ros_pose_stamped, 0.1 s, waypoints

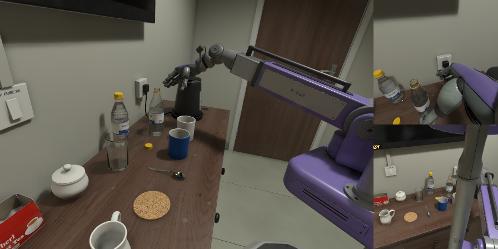R 650 322 1022, -16 64 -75, 97 23 -2, 93, tips 15 -10 122, 21 103 119, 4 105 123, -13 105 119, -28 102 98. Camera -120 741 1240, 76 -50 -42, -52 -85 8
pose: {position: {x: 0.6495, y: 0.3216, z: 1.0216}, orientation: {x: -0.585, y: -0.731, z: -0.212, w: 0.281}}
gripper: {position: 0.0931}
thumb: {thumb_x: 0.0149, thumb_y: -0.0098, thumb_z: 0.1220}
index: {index_x: 0.0213, index_y: 0.1034, index_z: 0.1191}
middle: {middle_x: 0.0040, middle_y: 0.1051, middle_z: 0.1229}
ring: {ring_x: -0.0125, ring_y: 0.1054, ring_z: 0.1195}
little: {little_x: -0.0284, little_y: 0.1015, little_z: 0.0984}

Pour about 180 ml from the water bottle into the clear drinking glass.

pose: {position: {x: 0.6584, y: 0.3220, z: 0.9902}, orientation: {x: -0.573, y: -0.728, z: -0.228, w: 0.299}}
thumb: {thumb_x: 0.0148, thumb_y: -0.0097, thumb_z: 0.1220}
